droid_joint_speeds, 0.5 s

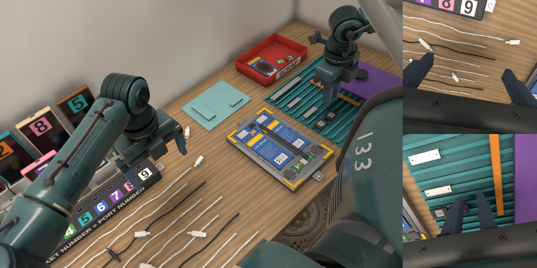R joints 75 73 -96 117 -103 74 -134, 369 -324 43, 0 1 -100, 1 -100 -1, 22. L joints 80 37 -82 101 82 -93 63, 459 144 129, 0 0 -100, 0 -100 0, 110. Torso joints 396. Base. Camera 64 247 655, 57 -32 -76, -63 -76 -16

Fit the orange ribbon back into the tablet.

[-0.06, 0.14, 0.00, -0.13, 0.03, -0.09, -0.26, 0.80, 0.00, 0.00, 0.00, 0.00, 0.00, 0.00, 0.00, 0.00, 0.000, 0.000, 0.000, 0.000]
